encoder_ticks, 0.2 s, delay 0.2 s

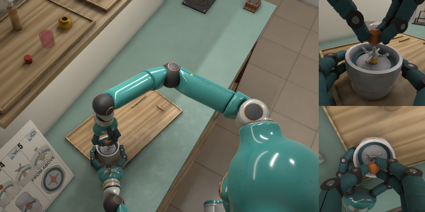R joints 109 55 -61 79 90 -100 -166, 597 -169 106, -1 3 -100, -82 -57 -1, 9, tips 0 -13 145, 12 13 146, -12 13 146. L joints 80 31 -53 80 -65 21 -149, 594 -164 52, 24 -96 -16, -97 -24 1, 85, tips 0 54 146, 12 -48 147, -12 -48 147. Torso joints 359. Base. Camera 460 494 1321, -3 -57 -82, -99 -7 9
3283,2675,1359,2952,3074,910,161,9,0,-13,145,12,13,146,-12,13,146,2961,2398,1443,2953,1308,2291,349,85,0,54,146,12,-48,147,-12,-48,147,359,0,0,2048

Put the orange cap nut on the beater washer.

3276,2678,1359,2958,3072,916,161,0,0,1,138,12,2,142,-12,2,142,2961,2398,1443,2953,1307,2291,348,70,0,25,143,12,-27,145,-12,-25,144,359,0,0,2048
